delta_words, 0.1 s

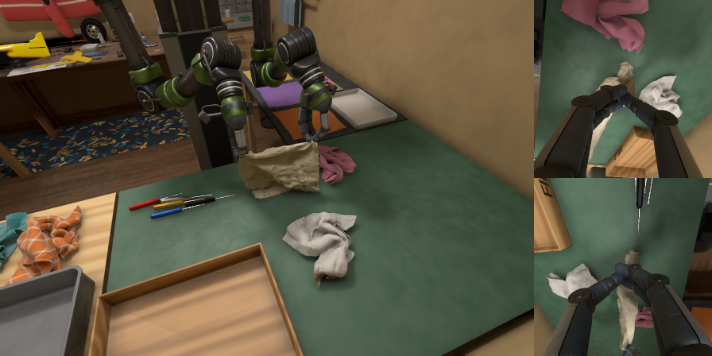R -86 404 516, 4 99 -11, -31 11 94, 0, tips 0 -4 144, 12 -2 146, -12 5 147. L 119 405 578, 4 99 -11, 63 -11 -77, 0, tips 0 4 144, 12 -3 146, -12 -6 146. Base. Camera 600, -3 70 72, 100 4 0

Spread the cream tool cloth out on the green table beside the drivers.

R right 8 up 36 near 25 tipnear 5 ccw 1 tipright 2t500525485i500481489m500478487 L right 8 up 39 near 23 tipnear 5 tipright 2t500475484i500520489m500520489 B500500500
